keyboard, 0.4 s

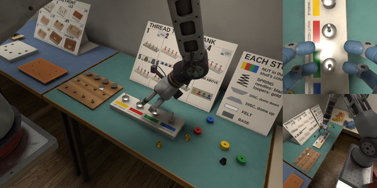R 68 493 581, -42 86 28, 54 -1 84, 39, tips 18 -28 131, 18 28 131, -18 27 131, -18 -28 131. Base. Camera 575, 4 62 79, 100 -6 0

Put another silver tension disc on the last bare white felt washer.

> a57 r25 w39 k1 q10 l2 x1
